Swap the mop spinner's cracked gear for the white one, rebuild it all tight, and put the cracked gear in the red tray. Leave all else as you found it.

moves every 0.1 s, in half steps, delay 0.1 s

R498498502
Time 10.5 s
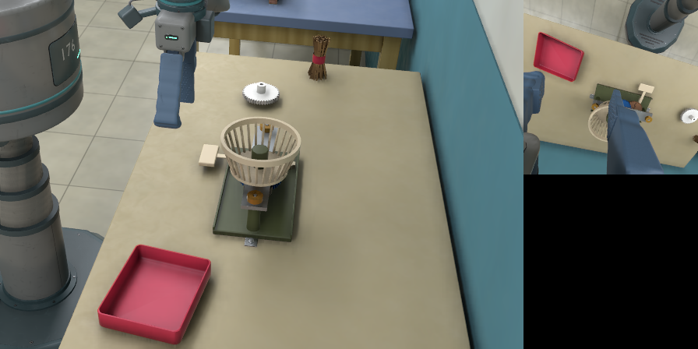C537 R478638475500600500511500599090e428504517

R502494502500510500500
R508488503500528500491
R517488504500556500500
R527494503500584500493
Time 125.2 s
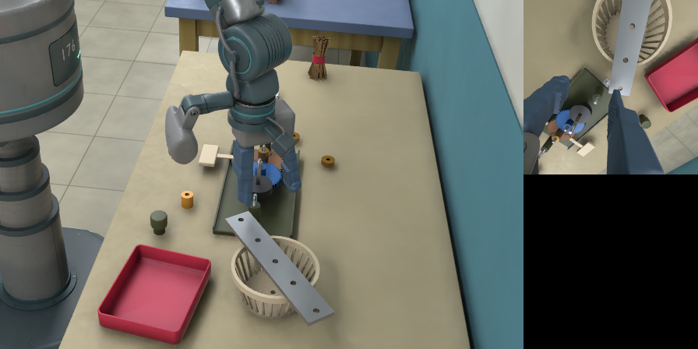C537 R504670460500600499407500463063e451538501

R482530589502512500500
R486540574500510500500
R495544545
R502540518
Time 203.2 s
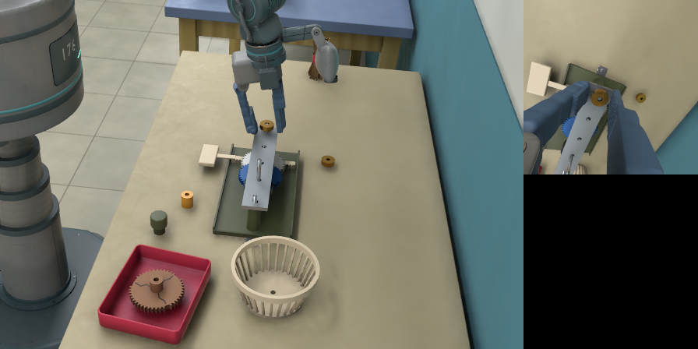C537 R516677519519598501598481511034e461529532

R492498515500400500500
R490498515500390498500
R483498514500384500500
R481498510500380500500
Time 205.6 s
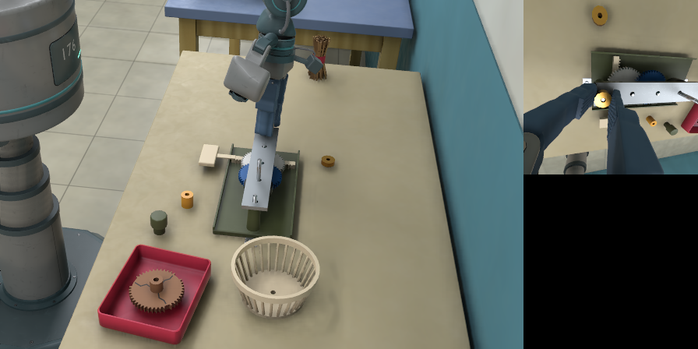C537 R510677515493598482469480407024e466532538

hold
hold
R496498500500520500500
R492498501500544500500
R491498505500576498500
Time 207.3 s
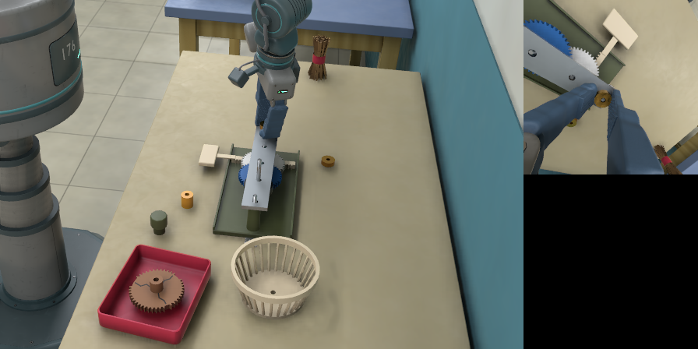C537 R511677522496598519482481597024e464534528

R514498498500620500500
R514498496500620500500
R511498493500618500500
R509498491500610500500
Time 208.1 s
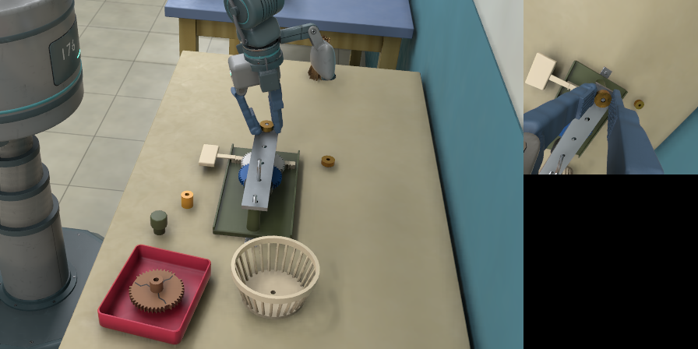C537 R515677519519598503597481513024e461529530

R499498492500560500500
R499498494500550498500
R500498496500536500511
R500498498500520500500
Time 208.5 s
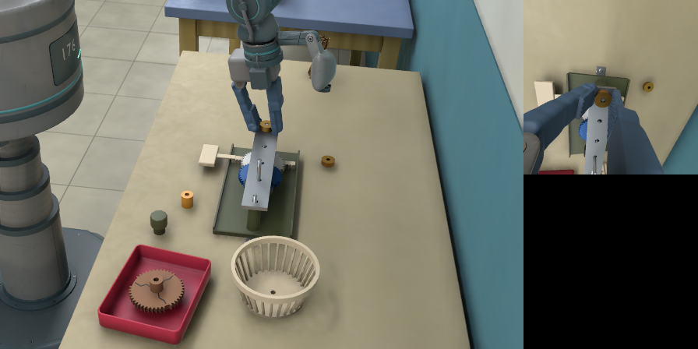C537 R515677517518598495595481474024e462529533

hold
hold
hold
hold
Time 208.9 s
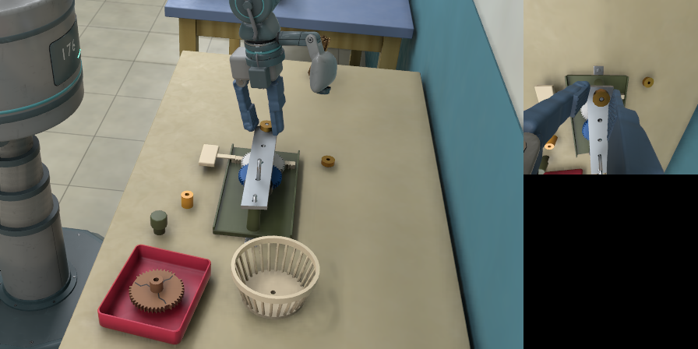C537 R515677517518598494593481468034e462528533

R498498504500480500500
R503494506500460500500
R503494508500444498500
R501498510500436498500
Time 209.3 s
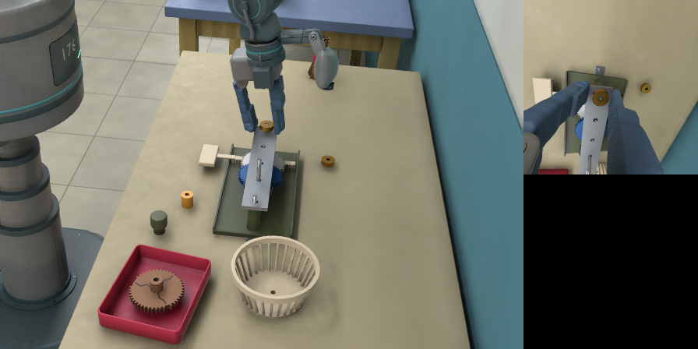C537 R516676518519598498597481486035e462528533

R497498512500432500500
R495498513500422500500
R493498513500408500500
R490498515500396500500
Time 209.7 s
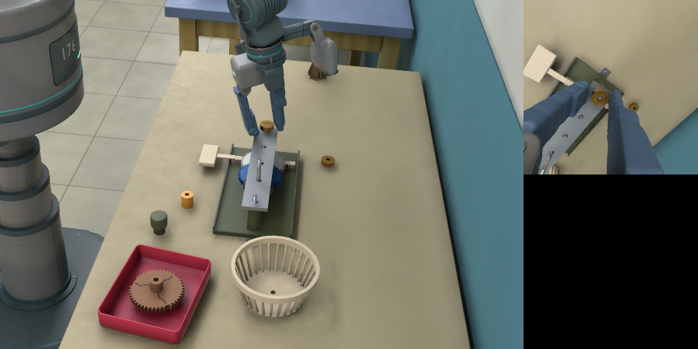C537 R515677520517598508591481538035e461529530

R487498513500386500500
R483498512500382500500
R481498508502380500500
R480498504502380500500
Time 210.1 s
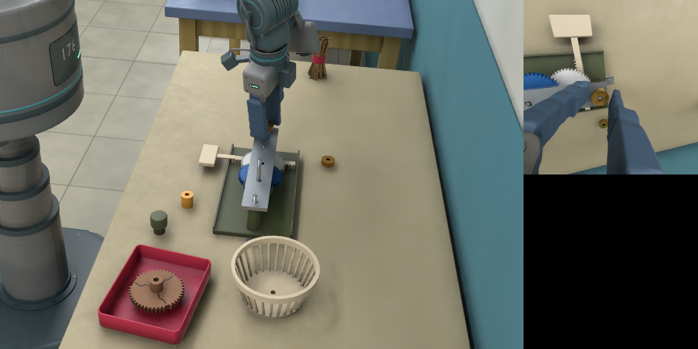C537 R513677523506598518532481593035e462531528

R480496500500380500500
R479498496500380500500
R481498492500380500500
R483498490498380500500
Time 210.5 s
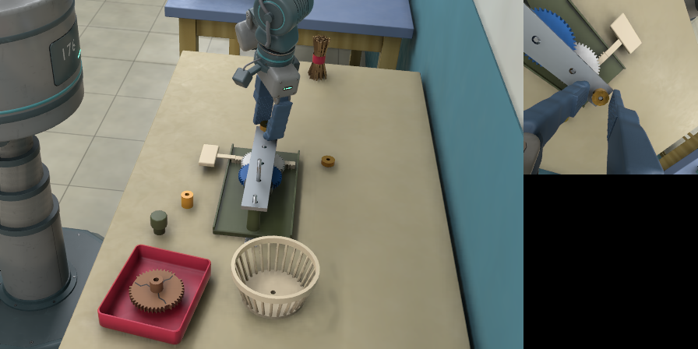C537 R509677522490598517448481583035e464534529

R487498487498380500500
R492498485498380500500
R496496482498380500500
R500496484498380500500
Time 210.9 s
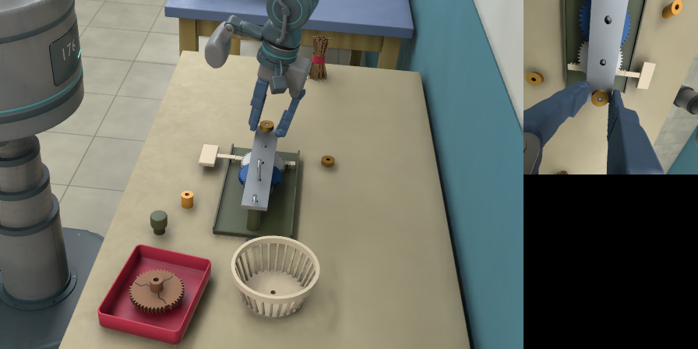C537 R507677519481598502402481512035e466535532

R504498483498382500500
R506498485498382500500
R509498487498380500500
R511498491498392500500
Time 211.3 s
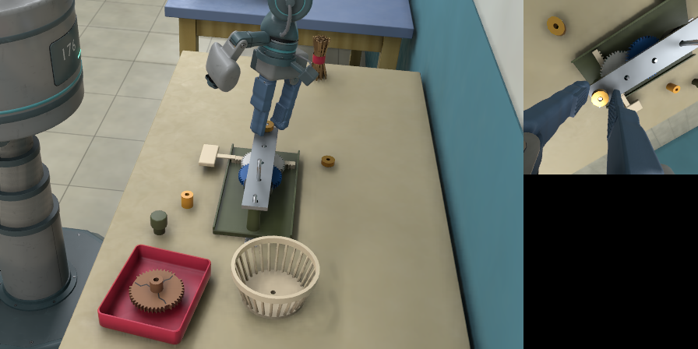C537 R508677515487598487429481432035e466534536

R510500499500428500500
R507500505500462500465
R503500506
hold
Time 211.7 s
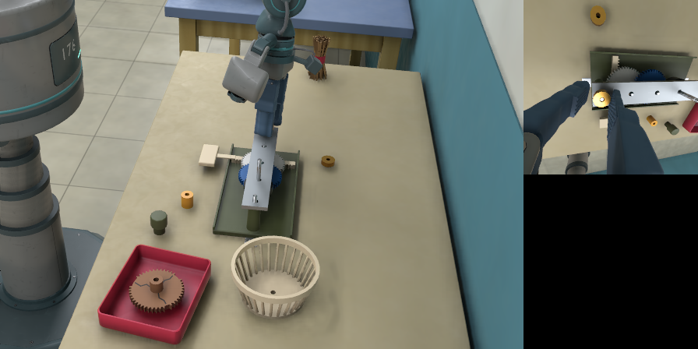C537 R510677515494598482468481407035e466532538

hold
hold
R498498500
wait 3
R496498500500518500500
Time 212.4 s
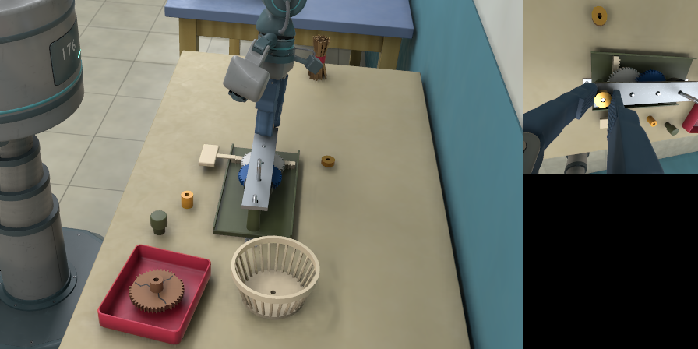C537 R510677515494598482468481407023e466532538

R492498501500542500500
R491498505500576500500
R487498508500604500500
R487498512500618498500
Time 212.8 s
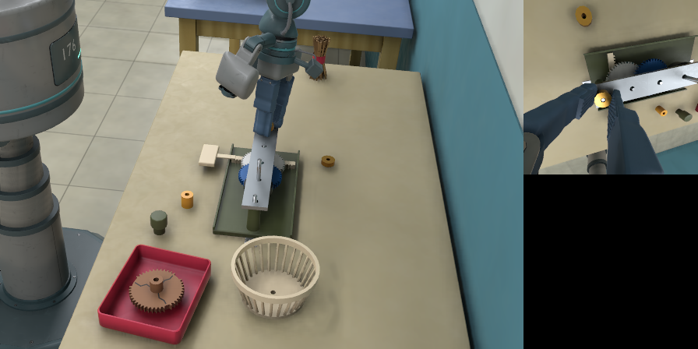C537 R509677515488598484442480421023e466533537

R489498513500622498500
R494498515500622498500
R498498516500620500500
R502498516500620498500
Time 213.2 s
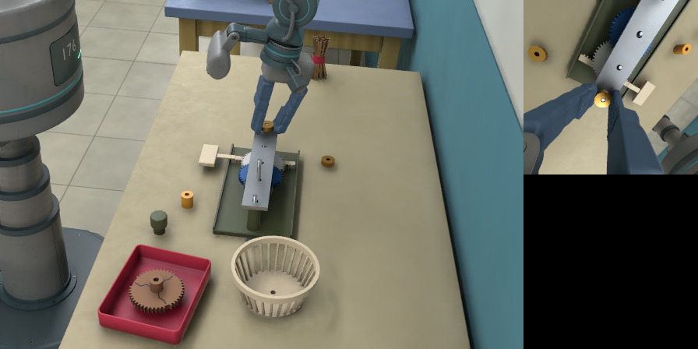C537 R508677518481598499402480494023e467536534

R504498516500622498500
R508498513500620498500
R509498511500620498500
R511498509500620498500
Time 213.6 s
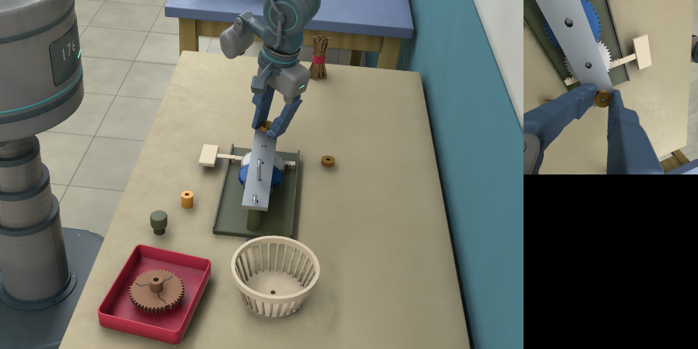C537 R509677521487598514434481573023e465536529

R513498507500620498500
R514498502500620500500
R514498498500620500500
R514498496500618500500
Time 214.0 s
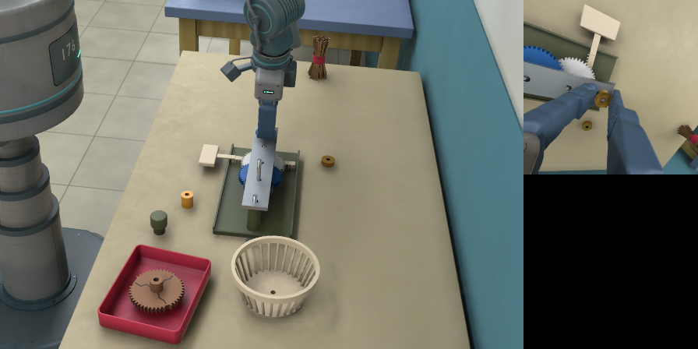C537 R512677522503598519516481597023e463533527

R511498493500618500500
R509498491500612500500
R507498489500604500500
R505498491500590500500
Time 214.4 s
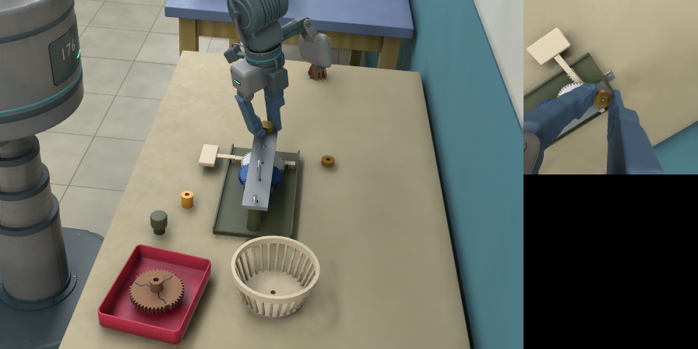C537 R514677520516598510584481551023e461530529

R501498492500574500500
R501498492500564500500
R499498492500560500500
R499498494500550500500
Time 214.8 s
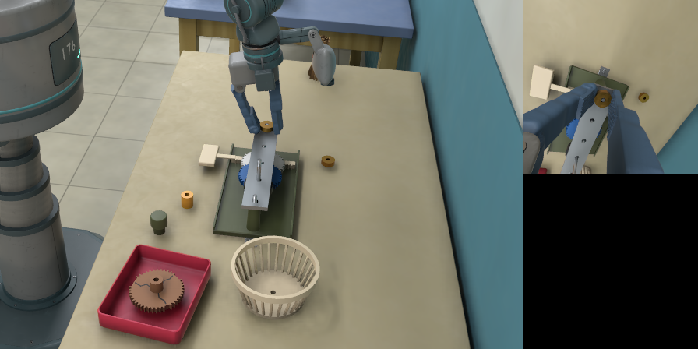C537 R515677518519598499598481496023e462529532

R498498496500534500511
R498498498500518500500
R498496498500508500500
hold
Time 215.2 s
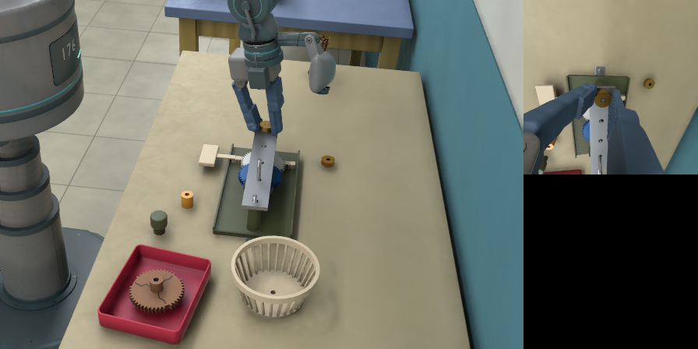C537 R515677517518598494593481469023e462529533

hold
hold
R502498504500480500500
R507496505500460500500
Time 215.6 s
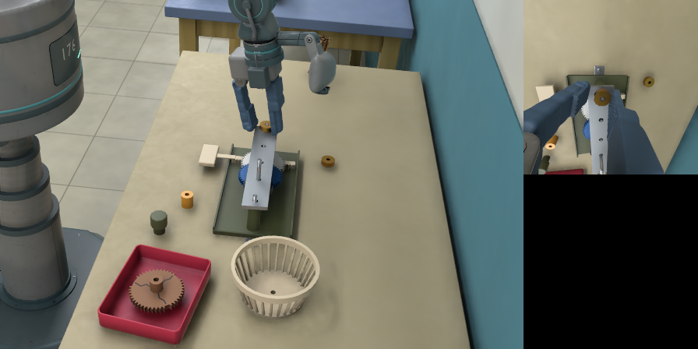C537 R515677517518598494593481468034e462528533

R505494508500444498500
R499496510500436498500
R497496512500432500500
R497498512500422500500
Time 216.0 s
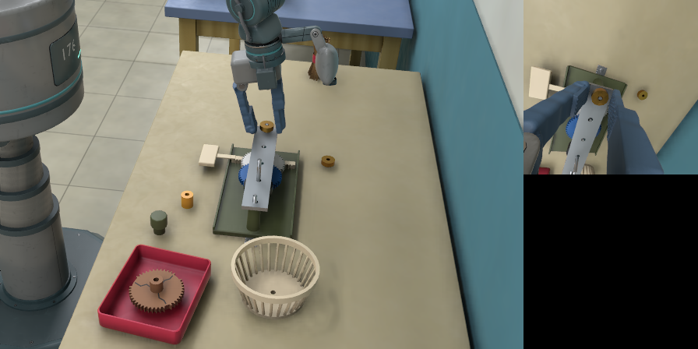C537 R516677518519598501598481504035e461528531

R494498515500408500500
R490496515500396498500
R487498513500386498500
R483498512500382500500
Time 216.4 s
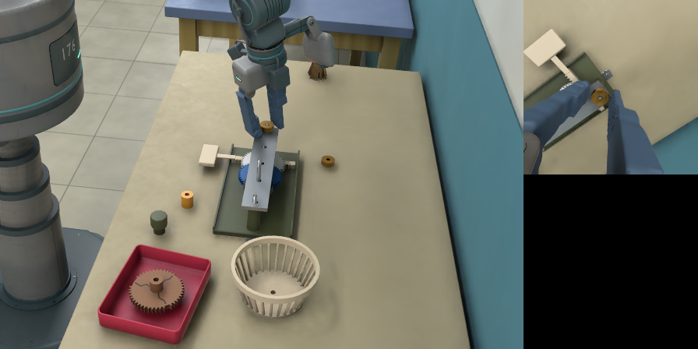C537 R515676521515598512576481563035e461530529

R481498508500380500500
R478498504500380500500
R478498500500380502500
R481498496500380502500
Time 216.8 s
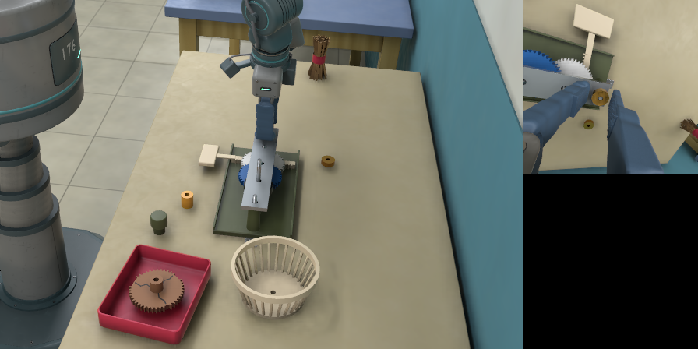C537 R511677523501598519500481598035e463532528

R483498492500380500500
R485498490498380500500
R487498487498380500500
R490496485500380500500
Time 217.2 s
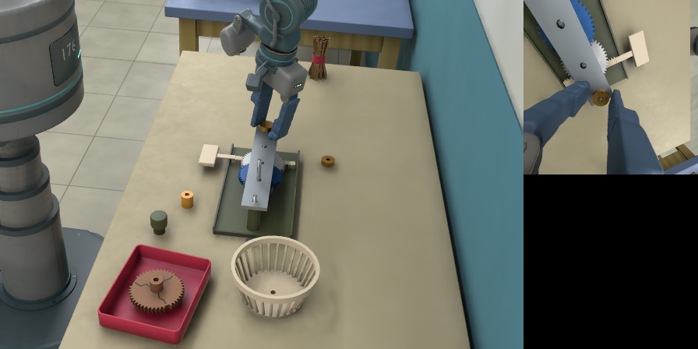C537 R508677521485598512423481561035e465535530

R494496483500380500500
R500498484498380500500
R504498483498382500500
R506496485498382500500
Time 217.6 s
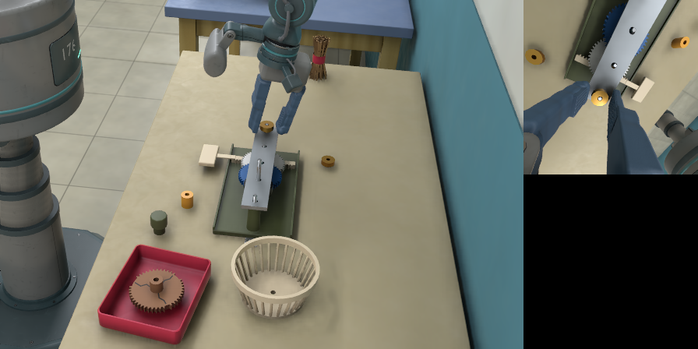C537 R507677517481598496404481479035e466535534

R511496487498380500500
R511498493498392500500
R508500499500428500500
R507502505500464498465
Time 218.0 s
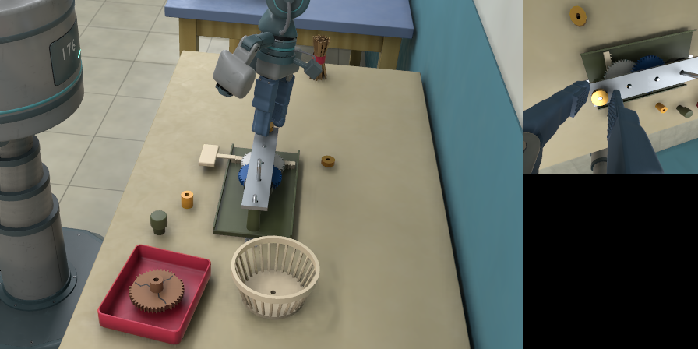C537 R509677514490598483453481414035e466532537

R502500504500486498500
R500500504
hold
R498498500
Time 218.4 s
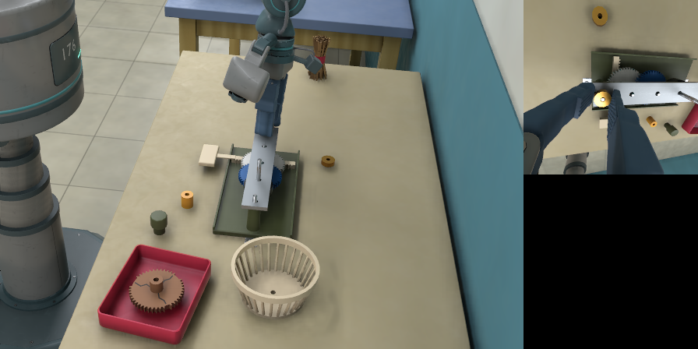C537 R510677515494598482469481407024e466532538

R498498500
hold
hold
R496498500500522500500
R492498503500546500500
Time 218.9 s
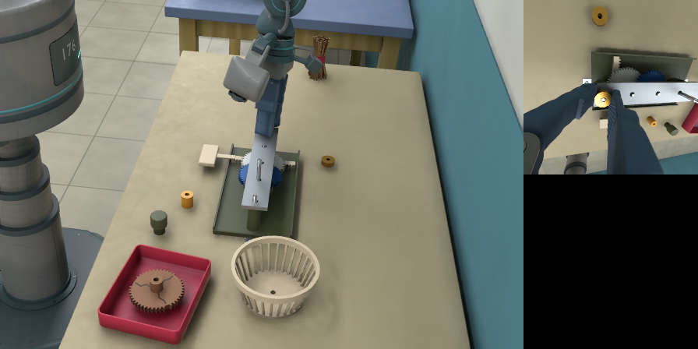C537 R510677515494598482469481407023e466532538

R489498505500578500500
R487498508500606500500
R489498511500618500500
R491498513500620498500
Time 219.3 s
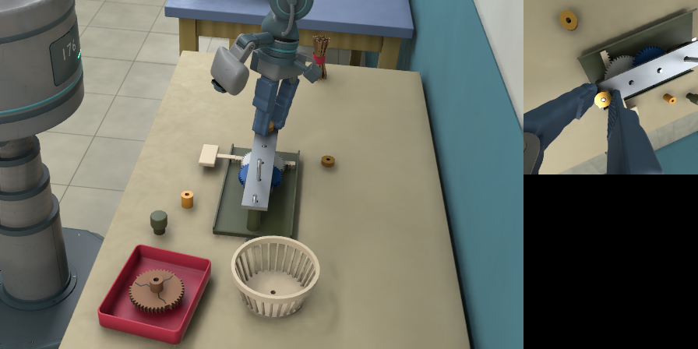C537 R509677516485598487425480436023e467534537

R494498515500622498500
R498498516500622498500
R502498516500620498500
R504498514500620498500
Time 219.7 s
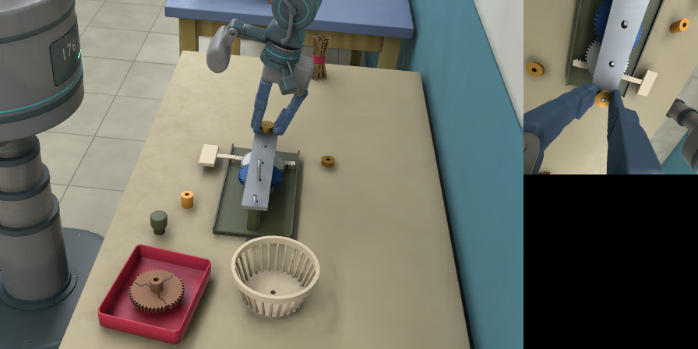C537 R508677519481598503404480518023e467536533

R508498513500620498500
R509498511500620498500
R513498509500620498500
R513498505500620498500
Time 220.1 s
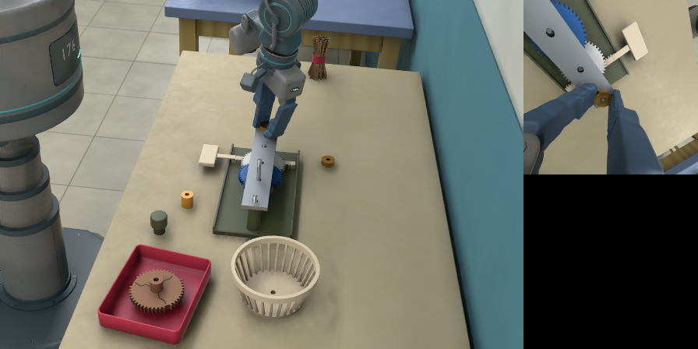C537 R509677521489598516444481581023e465535528

R514498502500620500500
R514498498500620500500
R514498496500620500500
R511498493500618500500
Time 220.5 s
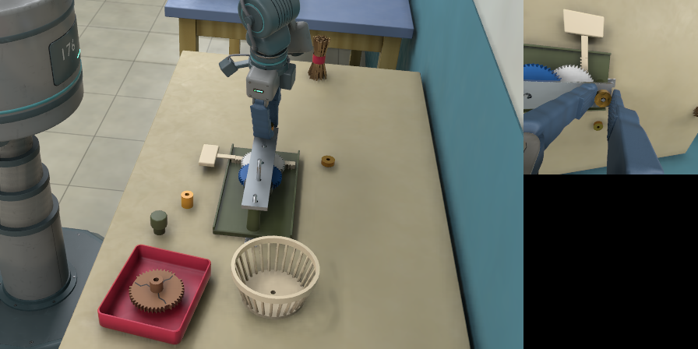C537 R513677521507598518538481590023e462532527

R509498491500608500500
R507498491500600500500
R503498492500580500500
R501498494500552500500
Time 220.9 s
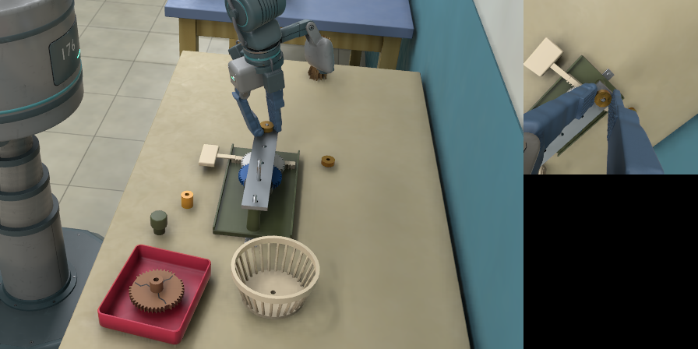C537 R515677519518598507592481534023e461529530

R500498498500530500500
hold
R500498500
hold
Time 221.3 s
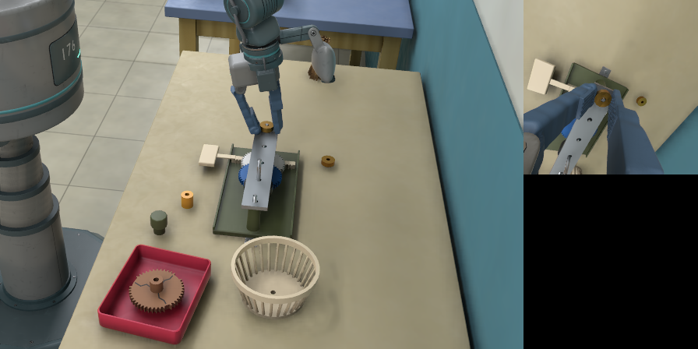C537 R515677519519598502598481511023e461529531

hold
R500498498500516498500
R500498496500532498500
R500498496500538498500
R500498496502538498500
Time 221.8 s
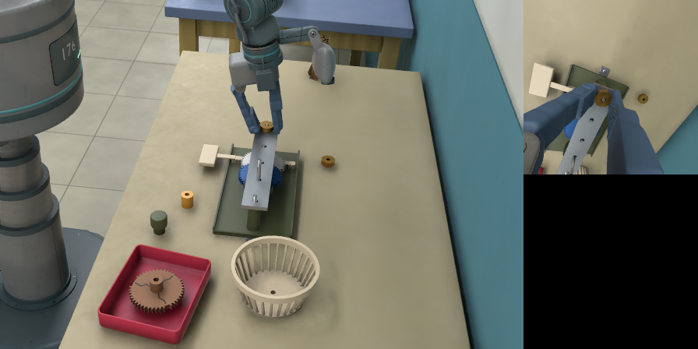C537 R515677518519598500598481502023e462529532

R500498498502526498500
hold
hold
hold
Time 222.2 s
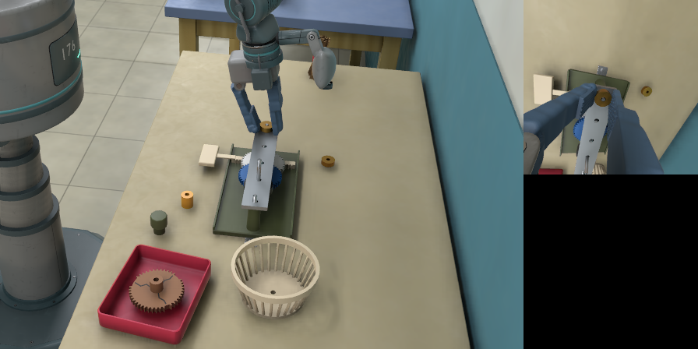C537 R515677518519598497597481487024e462529532

R500498500500508500511
hold
hold
R492502503502502500500
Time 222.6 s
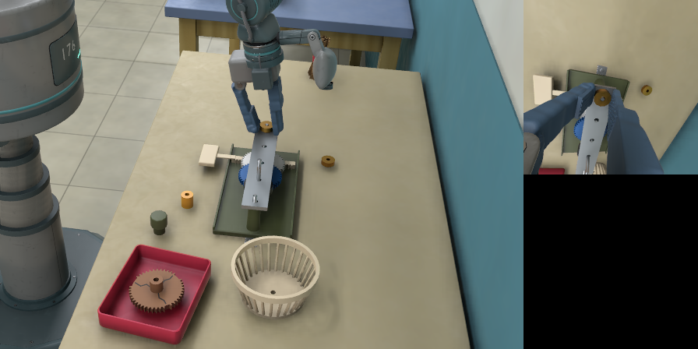C537 R516677517519598496597481485030e462528533

R498498502
R504492500
R506480499500496500500
R506464501500490500500
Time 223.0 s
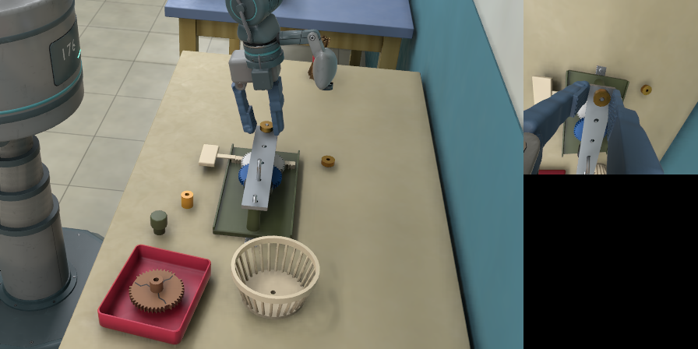C537 R516677517519598497597481484035e462528532

R515460504500472500500
R529470505500444500500
R539486506500422500500
R545496505500410500500
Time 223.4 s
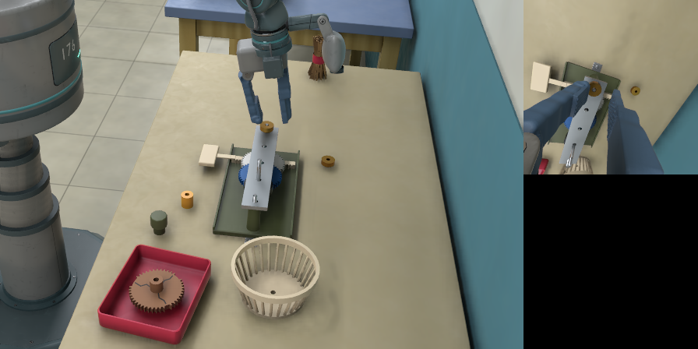C537 R519670518519598501598481506035e460526532

R547500507500406500500
R547506507500404500500
R545514507502404498500
R545524505502404498500
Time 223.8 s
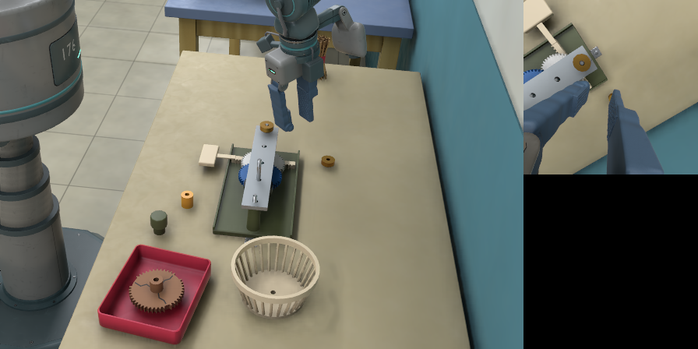C537 R530671519513598513572482566035e464533530

R543534503500408498500
R539552504500418500500
R529560505500434500500
R516552502500462498500
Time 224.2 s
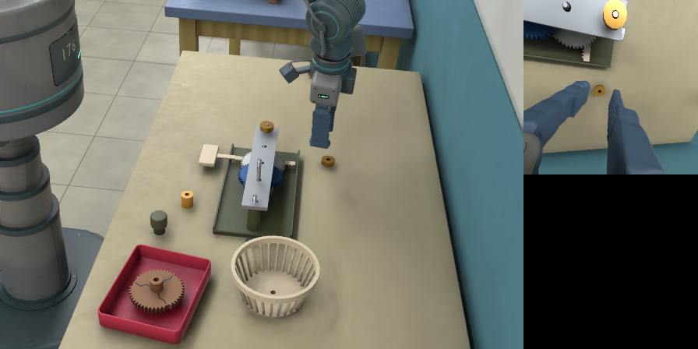C537 R539679520502598519515481597035e471550528

R506534501500486498500
hold
R498502502500500498500
hold
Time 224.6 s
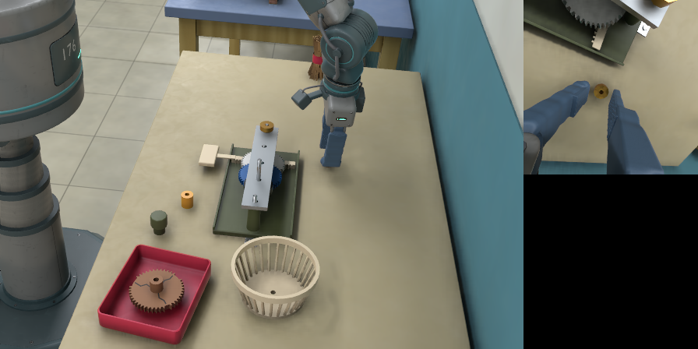C537 R542688520499598519498480598035e474560528

hold
R498506502
R496516504
R496524504
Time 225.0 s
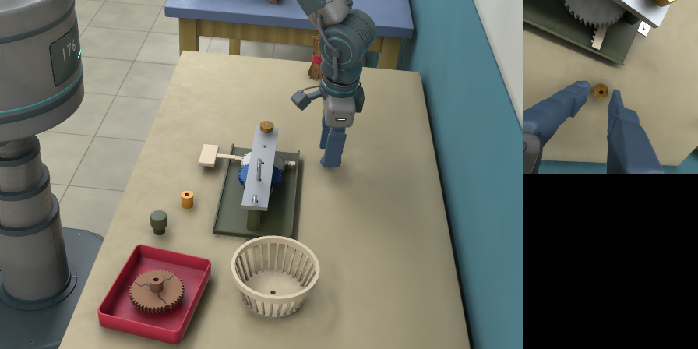C537 R542688520500598519498481598035e475560528

R498524502500500500493
R500518500
R498510498
R498504500
